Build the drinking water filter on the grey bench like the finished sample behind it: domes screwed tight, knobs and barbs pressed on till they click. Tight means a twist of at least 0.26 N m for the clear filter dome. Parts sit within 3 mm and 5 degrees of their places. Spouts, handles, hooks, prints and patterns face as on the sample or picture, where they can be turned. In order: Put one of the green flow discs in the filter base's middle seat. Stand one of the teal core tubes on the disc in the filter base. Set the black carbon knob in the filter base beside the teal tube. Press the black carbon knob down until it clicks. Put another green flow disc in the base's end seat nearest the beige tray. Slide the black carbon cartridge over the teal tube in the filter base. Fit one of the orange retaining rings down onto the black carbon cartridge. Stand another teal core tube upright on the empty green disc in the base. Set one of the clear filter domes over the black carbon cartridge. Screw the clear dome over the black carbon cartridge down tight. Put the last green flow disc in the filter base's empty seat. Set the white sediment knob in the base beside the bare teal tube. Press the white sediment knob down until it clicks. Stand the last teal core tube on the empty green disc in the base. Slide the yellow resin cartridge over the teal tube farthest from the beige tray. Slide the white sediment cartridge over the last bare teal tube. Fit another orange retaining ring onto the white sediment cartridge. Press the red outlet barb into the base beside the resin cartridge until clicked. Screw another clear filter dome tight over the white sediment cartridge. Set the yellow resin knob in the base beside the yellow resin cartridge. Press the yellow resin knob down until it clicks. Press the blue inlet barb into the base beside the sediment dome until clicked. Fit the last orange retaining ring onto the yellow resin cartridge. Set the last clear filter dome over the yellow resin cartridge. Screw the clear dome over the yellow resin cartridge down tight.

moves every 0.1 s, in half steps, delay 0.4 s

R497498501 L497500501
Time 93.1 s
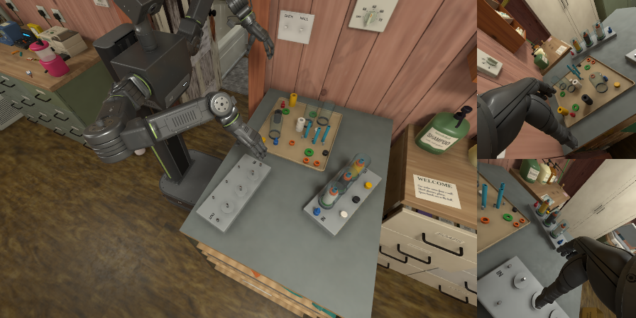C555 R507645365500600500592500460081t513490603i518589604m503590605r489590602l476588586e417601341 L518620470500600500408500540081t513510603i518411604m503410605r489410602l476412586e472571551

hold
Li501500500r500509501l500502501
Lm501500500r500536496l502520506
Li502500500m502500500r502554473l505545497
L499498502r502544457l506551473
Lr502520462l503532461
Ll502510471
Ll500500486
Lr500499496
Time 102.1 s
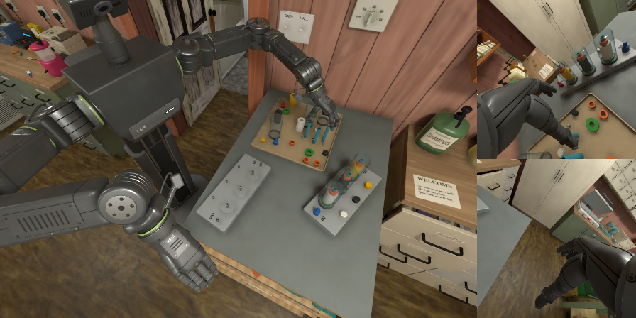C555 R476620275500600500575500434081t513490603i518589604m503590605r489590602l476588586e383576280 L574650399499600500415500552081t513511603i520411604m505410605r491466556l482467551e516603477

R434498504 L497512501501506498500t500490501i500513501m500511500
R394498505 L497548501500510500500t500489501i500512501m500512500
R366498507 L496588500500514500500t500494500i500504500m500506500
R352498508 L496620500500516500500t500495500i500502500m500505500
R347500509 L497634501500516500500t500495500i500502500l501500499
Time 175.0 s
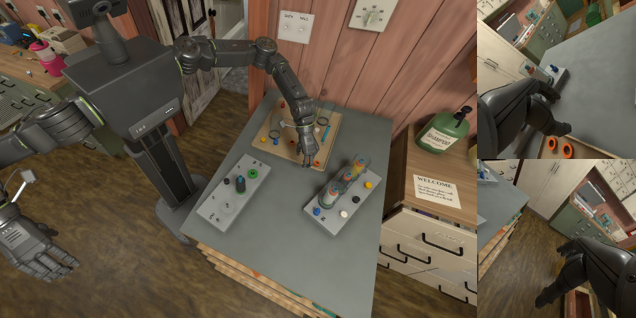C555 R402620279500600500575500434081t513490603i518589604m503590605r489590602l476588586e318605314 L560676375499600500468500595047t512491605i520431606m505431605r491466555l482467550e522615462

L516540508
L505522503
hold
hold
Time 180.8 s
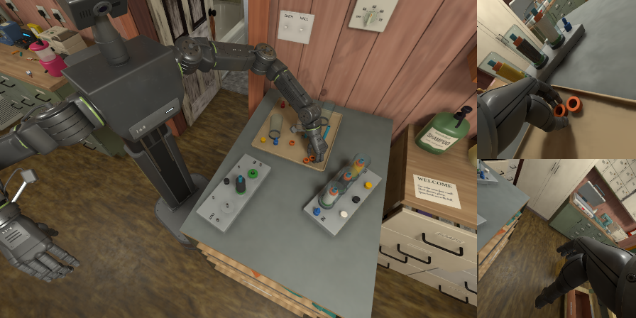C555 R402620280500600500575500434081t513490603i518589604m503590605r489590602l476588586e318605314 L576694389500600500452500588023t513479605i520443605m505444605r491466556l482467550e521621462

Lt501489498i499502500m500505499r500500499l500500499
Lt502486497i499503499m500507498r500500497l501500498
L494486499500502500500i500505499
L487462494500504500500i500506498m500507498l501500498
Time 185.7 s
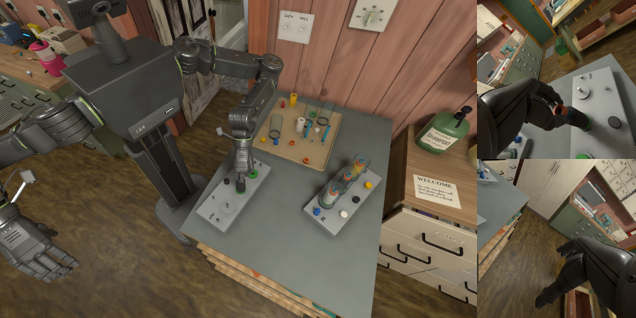C555 R402620279500600500575500434081t513490603i518589604m503590605r489590602l476588586e318605314 L497661348500600500502500600017t513476605i520447605m505446605r491464547l482465542e526621441

L501486503t500502500i500498500m500498500
L501474503t500502500i500498500m500498500
L501474503t500502500i500497500m500498500
Li500498500m500498500r500501501l500500501
Ll500501503
Li500499500r500502505l501502505
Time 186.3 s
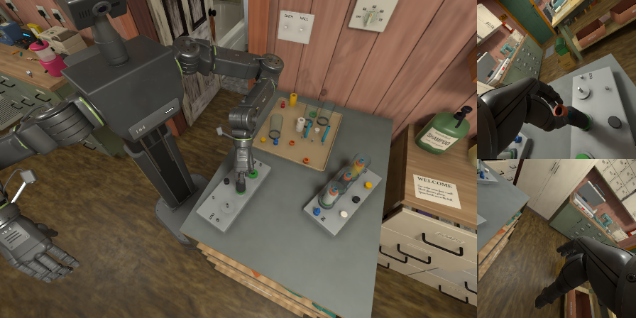C555 R402620279500600500575500434081t513490603i518589604m503590605r489590602l476588586e318605314 L497661348500600500502500600021t513479605i520445605m505444605r491464547l482465542e527621441

Lr500501504l500501503
Ll500500502
Lt500494500i500504501m500505500r500500505l501500504
hold
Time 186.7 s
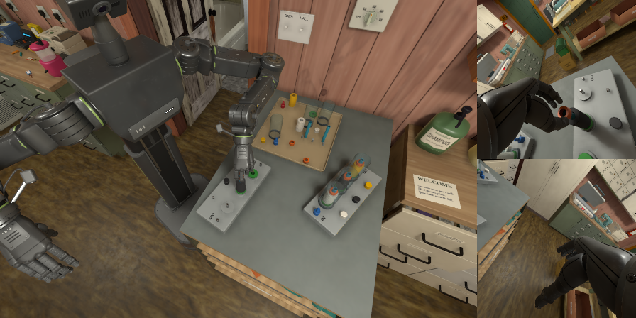C555 R402620279500600500575500434081t513490603i518589604m503590605r489590602l476588586e318605314 L498658348500600500503500600025t513480605i520443605m505442605r491465548l481466543e527619441

Li500505500m500505500
Lt500494499i499503499m500503499r501500500l501500500
Lt499499500m500501500r501500500l500500499
Ll500500499
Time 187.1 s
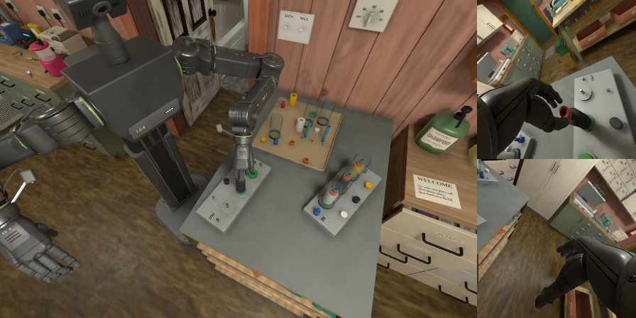C555 R402620279500600500575500434081t513490603i518589604m503590605r489590602l476588586e318605314 L498658348500600500503500600024t513480605i520443605m505442605r491466552l482467548e527619441

L499504502l500500501
L498512503l500500501
L498522503
L497528505
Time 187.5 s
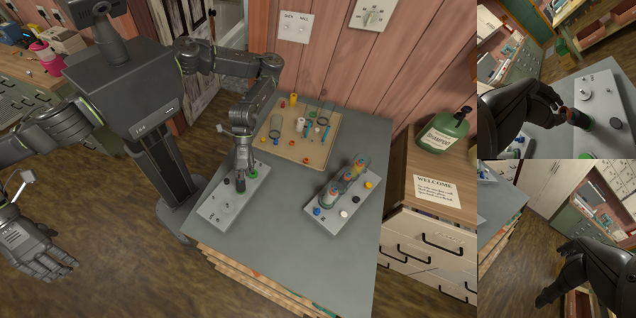C555 R402620279500600500575500434081t513490603i518589604m503590605r489590602l476588586e318605314 L498658348500600500503500600013t513473605i519448605m505447605r492466555l482467550e527619441

L498532503r499500500
L498534503i501500500
L501530503m501501500
L501530503t501498500i501500501
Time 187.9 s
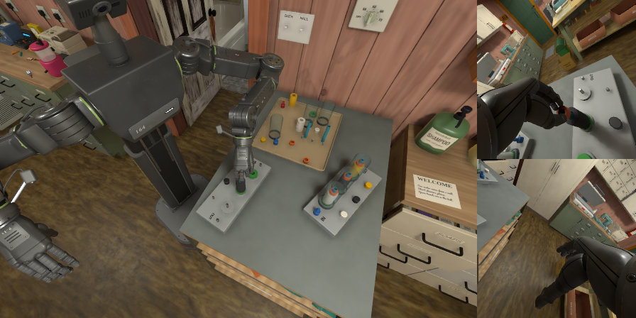C555 R402620279500600500575500434081t513490603i518589604m503590605r489590602l476588586e318605314 L497660348500600500503500600014t512474605i519448605m505447605r492466555l482467550e527620441

Lt502498500
Lm500504499
Lt501495499i499501500
L497492505t500496499m499503499
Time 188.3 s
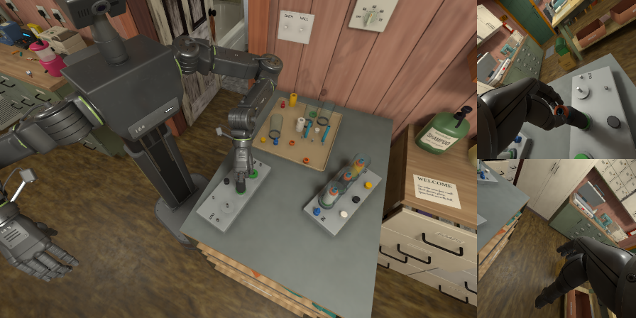C555 R402620280500600500575500434081t513490603i518589604m503590605r489590602l476588586e318605314 L497662349501600500502500600018t512476605i520447605m505445606r491466555l482467550e526621441

L495490504
L496488502t499496499i500501499
L499488502
Lt499495498m500503498
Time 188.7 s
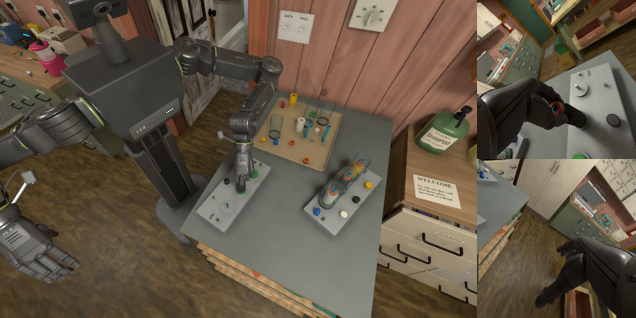C555 R402620279500600500575500434081t513490603i518589604m503590605r489590602l476588586e318605314 L498666349500600500503500600016t514475605i520447606m506447606r491466555l482467550e526623442

hold
hold
Li499502499m500504498
L499496502t499495499
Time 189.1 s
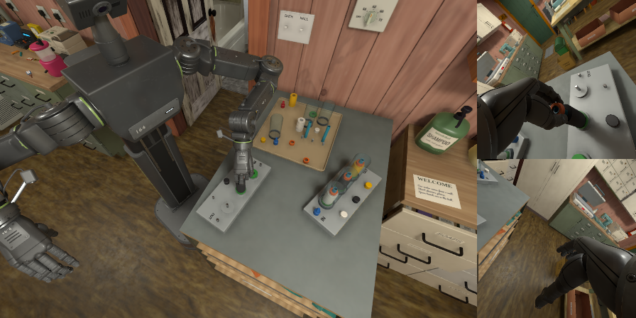C555 R402620279500600500575500434081t513490603i518589604m503590605r489590602l476588586e318605314 L497665349500600500503500600016t513475605i520447605m505447606r491466555l482467550e526623442

Lt500495499m500503499l500500499
Lt501492498i500504499m500504498r500500498l500500498
L499494502t501487497i500506499m500506498
Lr500500497l501500498
Ll501500498
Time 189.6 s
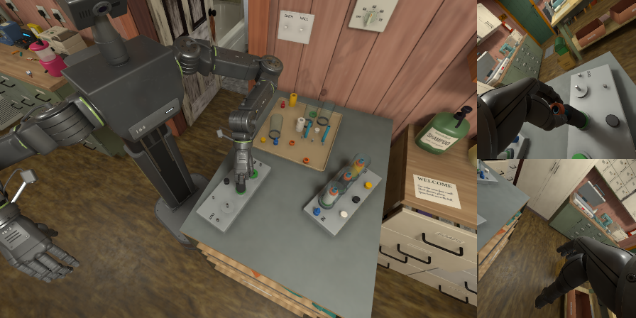C555 R402620279500600500575500434081t513490603i518589604m503590605r489590602l476588586e318605314 L497664349500600500503500600016t513475604i520447605m505446605r491466555l482467550e526622442

Lt500491497i499504499r500500498
Lt500494498i499503499m500504498r500500498l500500498
Lt500496498i499502499m500503498r500500498
Lt500496499i499501500m500503499r500499498
L499496502t500497499m500502499r500499499l500499499
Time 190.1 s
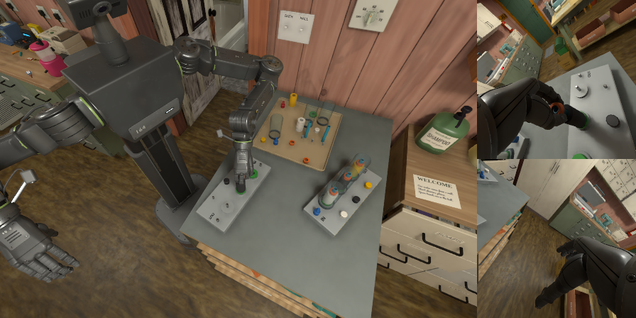C555 R402620279500600500575500434081t513490603i518589604m503590605r489590602l476588586e318605314 L497664349500600500502500600014t513474605i521448605m506447606r491466552l482467547e526622442

Lt500499500i500501500m500501500r500500501l500499500
Lt500499500i501500500m500499500l500500501
Lt500501500i500499500
Lt500501500i500498500m500498500
Lt500502500i500497500m500498500
Lt500505500i500494500m500495500
Lt500504500m500495499r500500502l500500501
Lm500497499
Ll500500501
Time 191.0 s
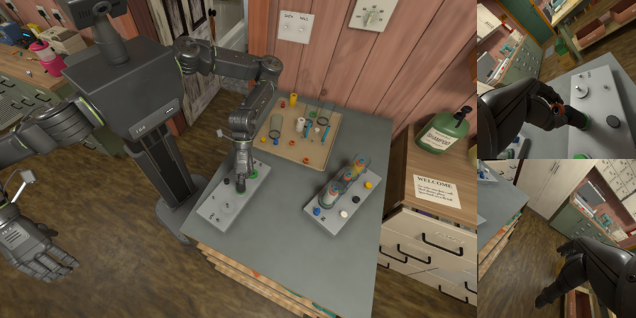C555 R402620279500600500575500434081t513490603i518589604m503590605r489590602l476588586e318605314 L497664349500600500503500600019t513477605i520446606m506444606r492466551l482467547e526622442

Lm499501500r500500502l500500501
Ll501500501
Lr500500502l501500501
Ll500500501
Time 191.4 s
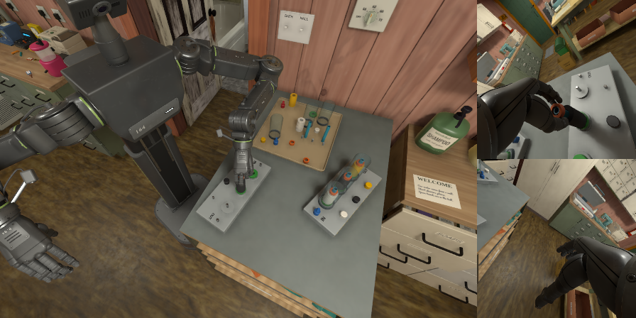C555 R402620279500600500575500434081t513490603i518589604m503590605r489590602l476588586e318605314 L497664348500600500503500600029t512481605i520440606m506439605r492466553l482467547e526622442

L499496502l500500501
L499486502
L501476503
L501466503
L500464504
L500474504
hold
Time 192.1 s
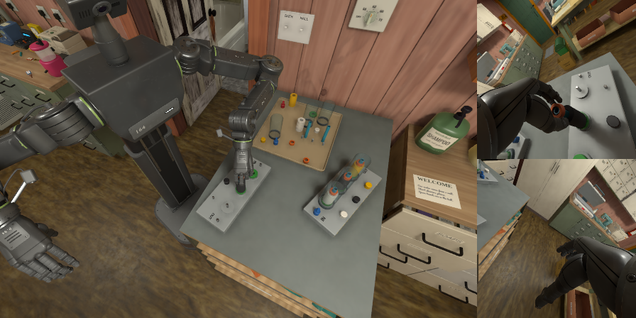C555 R402620279500600500575500434081t513490603i518589604m503590605r489590602l476588586e318605314 L497663348500600500502500600028t512481605i520440606m505440605r492466555l482467549e526622441

L501494503l500500501
hold
hold
hold
